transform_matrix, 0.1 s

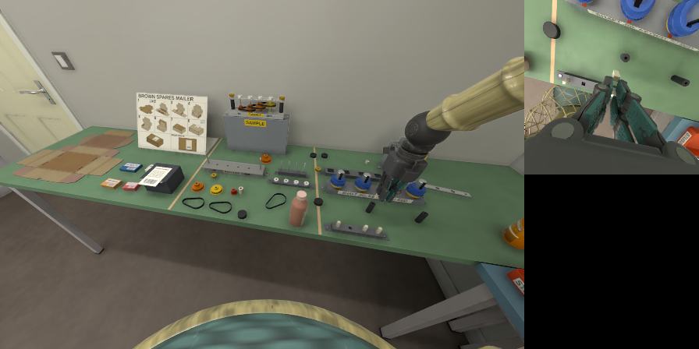R 518 -436 1027, 0 0 -100, -24 -97 0, 8. Base. Camera 135 -5 1454, 76 -4 -65, -5 -100 0
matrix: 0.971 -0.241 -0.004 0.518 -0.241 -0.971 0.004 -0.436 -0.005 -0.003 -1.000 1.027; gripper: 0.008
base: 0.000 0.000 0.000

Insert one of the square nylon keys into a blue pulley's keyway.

matrix: 0.971 -0.240 -0.004 0.549 -0.240 -0.971 -0.001 -0.481 -0.003 0.002 -1.000 1.038; gripper: 0.007
